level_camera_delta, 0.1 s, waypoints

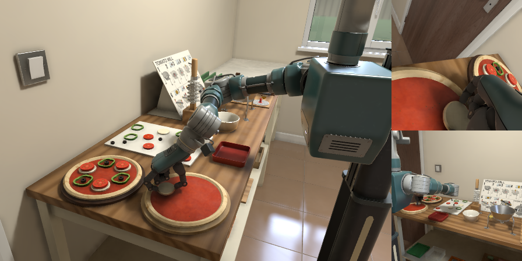R -64 479 621, -1 100 0, -97 -1 -26, 28, tips 16 18 107, 16 76 107, 6 45 63, -10 43 56, -22 42 51. Base. Camera 507, 2 42 91, 100 -4 0

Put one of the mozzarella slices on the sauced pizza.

R501508501500500500485t500504499i501495499m500499500r500500500l500500500 B500500500
